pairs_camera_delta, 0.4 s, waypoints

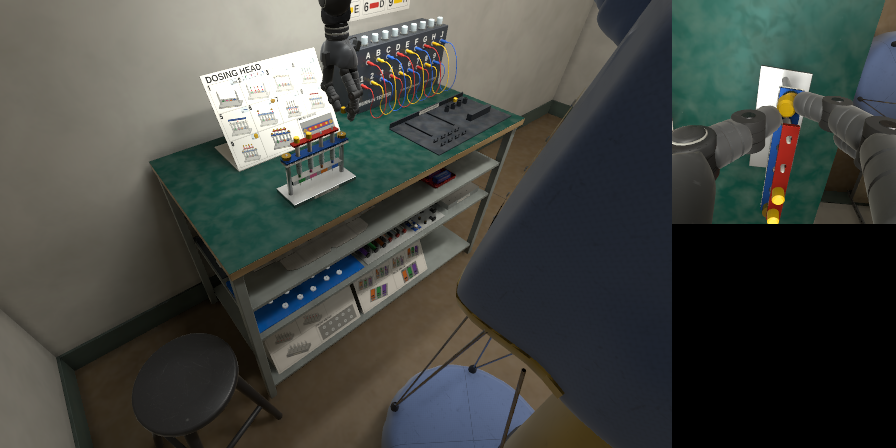R 12 -332 1008, 5 74 67, 69 46 -56, 28, tips 0 -14 177, 15 17 178, -15 56 178. Base. Camera 1474, -1 -73 -68

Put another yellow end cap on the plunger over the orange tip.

position x=-58 y=+42 z=-42 rotation rx=+0.3 ry=+4.0 rz=+3.4 grip=-15 thumb thumb_x=+0 thumb_y=+3 thumb_z=-1 index index_x=+0 index_y=-5 index_z=-2 middle middle_x=+0 middle_y=+0 middle_z=+0 | base forward=+0 left=+0 turn_left=+0.0
